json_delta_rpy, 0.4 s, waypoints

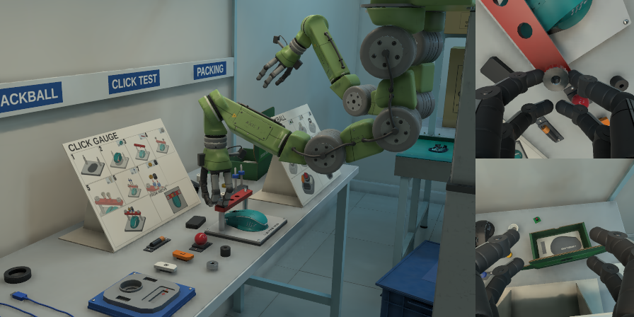R 603 -351 365, 67 -6 -74, -9 -100 0, 74, tips 18 -45 146, 18 45 147, -18 45 147, -18 -45 147. L 498 233 100, -1 0 -100, -80 59 1, 22, tips 18 20 147, 18 -19 147, -18 -9 143, -18 9 143. Base. Camera -142 1380 562, 43 -86 -25, -89 -45 1

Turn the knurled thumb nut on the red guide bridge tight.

{"right": {"position": {"x": 0.1, "y": -0.1, "z": -0.1}, "rotation": {"roll": -0.1, "pitch": 0.0, "yaw": 0.0}, "thumb": {"thumb_x": 0.0, "thumb_y": 0.1, "thumb_z": 0.0}, "index": {"index_x": 0.0, "index_y": -0.2, "index_z": 0.0}, "middle": {"middle_x": 0.0, "middle_y": -0.8, "middle_z": 0.3}, "ring": {"ring_x": 0.0, "ring_y": 0.0, "ring_z": -0.1}}, "left": {"position": {"x": 7.4, "y": -15.9, "z": 0.4}, "rotation": {"roll": -0.3, "pitch": -0.3, "yaw": -54.2}, "grip": 0.06, "thumb": {"thumb_x": 0.2, "thumb_y": -10.7, "thumb_z": -3.8}, "index": {"index_x": -1.0, "index_y": 10.9, "index_z": -3.0}, "middle": {"middle_x": 0.0, "middle_y": 2.2, "middle_z": -0.3}, "ring": {"ring_x": 0.0, "ring_y": -0.8, "ring_z": -0.1}}}
